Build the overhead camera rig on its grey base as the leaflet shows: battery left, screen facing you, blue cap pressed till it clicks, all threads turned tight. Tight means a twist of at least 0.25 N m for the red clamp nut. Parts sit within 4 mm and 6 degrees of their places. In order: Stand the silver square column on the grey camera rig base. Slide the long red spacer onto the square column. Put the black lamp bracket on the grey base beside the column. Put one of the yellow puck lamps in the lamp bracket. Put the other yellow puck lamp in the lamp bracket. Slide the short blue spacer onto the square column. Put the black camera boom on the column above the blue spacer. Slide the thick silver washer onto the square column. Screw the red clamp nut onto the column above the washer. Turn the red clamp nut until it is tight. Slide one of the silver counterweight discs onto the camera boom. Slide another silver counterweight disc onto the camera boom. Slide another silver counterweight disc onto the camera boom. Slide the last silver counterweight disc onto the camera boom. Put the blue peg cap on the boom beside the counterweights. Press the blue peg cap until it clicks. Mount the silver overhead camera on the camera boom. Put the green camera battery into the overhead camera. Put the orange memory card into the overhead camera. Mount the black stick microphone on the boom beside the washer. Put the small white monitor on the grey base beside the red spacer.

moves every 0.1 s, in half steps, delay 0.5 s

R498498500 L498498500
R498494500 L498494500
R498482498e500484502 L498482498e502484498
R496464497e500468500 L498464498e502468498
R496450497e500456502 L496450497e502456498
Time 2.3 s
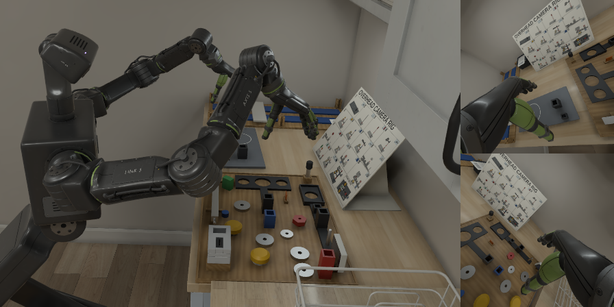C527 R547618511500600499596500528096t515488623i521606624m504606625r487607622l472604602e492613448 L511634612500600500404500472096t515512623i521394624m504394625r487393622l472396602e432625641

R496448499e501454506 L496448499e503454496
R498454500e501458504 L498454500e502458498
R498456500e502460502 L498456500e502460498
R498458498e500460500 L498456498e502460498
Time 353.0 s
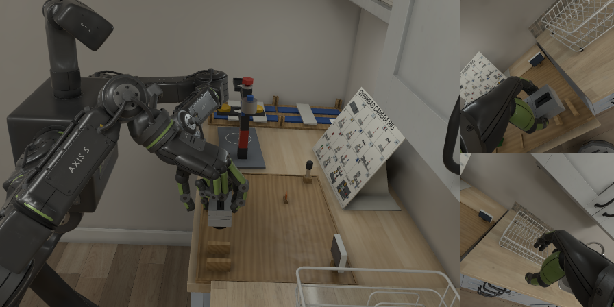C527 R503604406517599499598483494059t515510624i524584625m506584625r490541566l479539560e429608366 L507652481501600500400501498050t515487624i524422625m506421625r490457556l478458551e496605555

L487440596e444460595
L489442597e445482593
L491446598e445498590
L493450602502498501500e439506588
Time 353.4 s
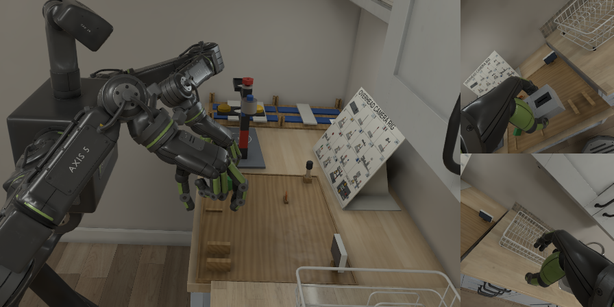C527 R503604407517599499598483494059t515510624i524584625m506584625r490541566l479539560e429608366 L503634500501600500400501498050t515487624i524422625m506422625r490457556l478458551e489589576

L493454602e435512583
L496456601e432518576
L498458602502498501500
L500460606
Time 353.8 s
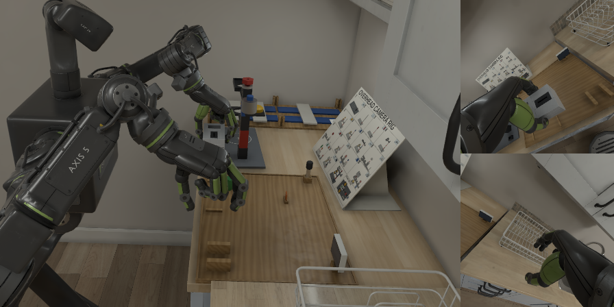C527 R503603407517599499598483494059t515510624i524584625m506584625r490541566l479539560e429608366 L501624518500600500400500498050t515487624i524422625m506422625r490457556l478458551e480584592

L502464607
L502468607
L505470606500498500500
L507472605
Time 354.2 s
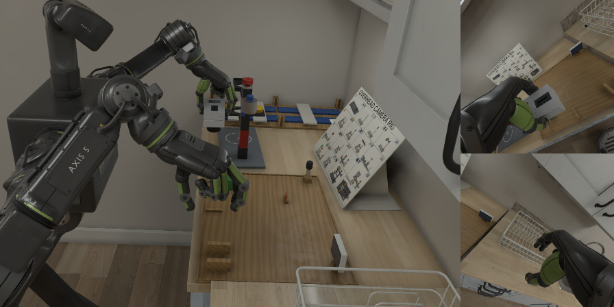C527 R503604407517599499598483494059t515510624i524584625m506584625r490541566l479539560e429608366 L500613543500600500400500496050t515487624i524422625m506422625r490457556l478458551e462588614

L509474606502498501500
L511478607e452520521
L514482606
L516486606
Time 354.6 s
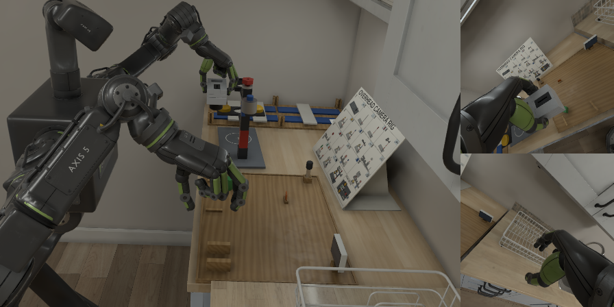C527 R503604407517599499598483494059t515510624i524584625m506584625r490541566l479539560e429608366 L501607564500600500400500496050t515487624i524422625m506422625r490457556l478458551e451594623

L516490606
L519492605501498498500
L522496604
L524498605502498501500t501470493
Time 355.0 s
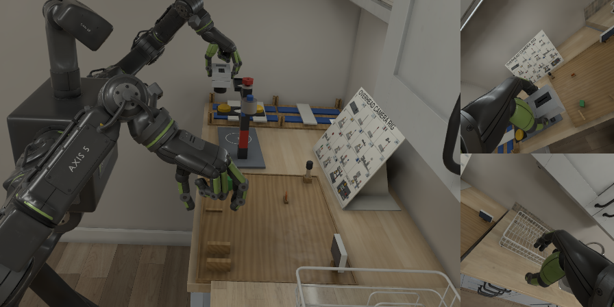C527 R503603407517599499598483494059t515510624i524584625m506584625r490541566l479539560e429608366 L503603587499600500400499495050t515487624i524422625m506422625r490457556l478458551e439600629

L525504603
L528508601
L531512600
L532520598
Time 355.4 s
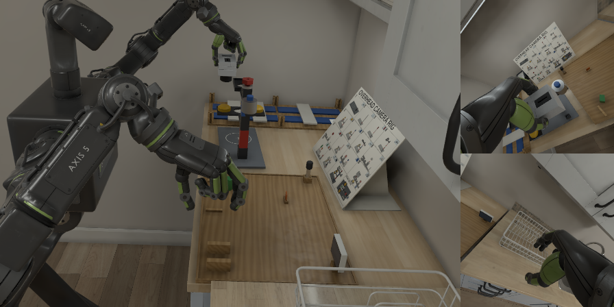C527 R503604407517599499598483494059t515510624i524584625m506584625r490541566l479539560e429608366 L508602610499600500400499494050t515487624i524422625m506422625r490457556l478458551e433604632

L533528592
L530536581
L527542566
L519546540
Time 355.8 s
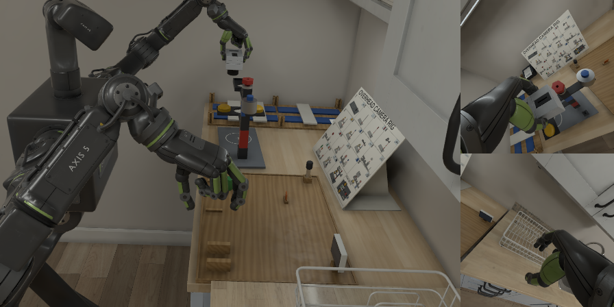C527 R503603407517599499598483494059t515510624i524584625m506584625r490541566l479539560e429608366 L514604634498600500400498493050t514487624i524422625m506421625r490457556l478458551e434604631

L509540517
L501520503
L498502495
Lt504470493
